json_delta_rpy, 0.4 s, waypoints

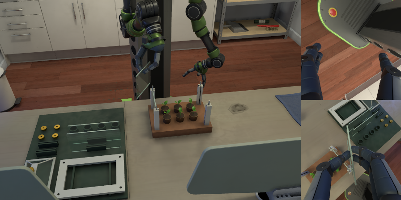R 431 -364 1044, 16 -53 -83, -87 -48 13, 0, tips 0 -7 145, 12 7 146, -12 7 146. L 78 217 561, -28 -20 -94, -77 -53 34, 126, tips 0 75 145, 12 -74 147, -12 -74 147. Base. Camera 1245 -815 1640, -67 39 -63, 52 85 -3

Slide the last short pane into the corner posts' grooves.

{"right": {"position": {"x": 72.8, "y": 145.1, "z": 24.0}, "rotation": {"roll": 0.2, "pitch": 0.0, "yaw": 21.4}, "thumb": {"thumb_x": 0.0, "thumb_y": 12.6, "thumb_z": -6.2}, "index": {"index_x": 0.0, "index_y": -10.1, "index_z": -4.8}, "middle": {"middle_x": 0.0, "middle_y": -11.1, "middle_z": -5.1}}, "left": {"position": {"x": 0.1, "y": -0.2, "z": 0.1}}, "base": {"forward": -0.1, "left": -0.2, "turn_left": 0.0}}
